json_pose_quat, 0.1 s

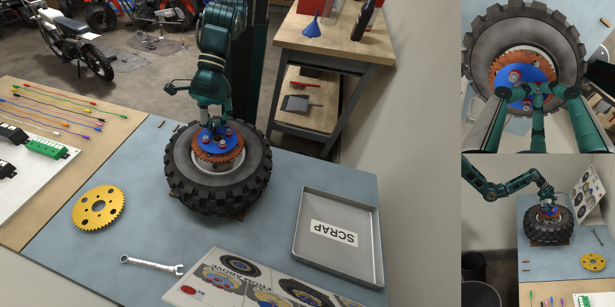R 593 36 219, 0 0 -100, -99 14 0, 7, tips 0 -12 152, 10 6 151, -10 6 151. Base. Camera 1006 174 615, -63 -13 -77, -22 98 1
{"arm": {"position": [0.593, 0.036, 0.219], "rotation": [0.001, 0.655, -0.755, 0.001], "gripper": 0.007, "thumb": [0.000, -0.012, 0.152], "index": [0.010, 0.006, 0.151], "middle": [-0.010, 0.006, 0.151]}, "base": [0.000, 0.000, 0.000]}

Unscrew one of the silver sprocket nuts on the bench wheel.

{"arm": {"position": [0.592, 0.037, 0.219], "rotation": [-0.001, 0.660, -0.752, -0.001], "gripper": 0.005, "thumb": [0.000, 0.007, 0.141], "index": [-0.011, -0.006, 0.136], "middle": [0.011, -0.007, 0.136]}}
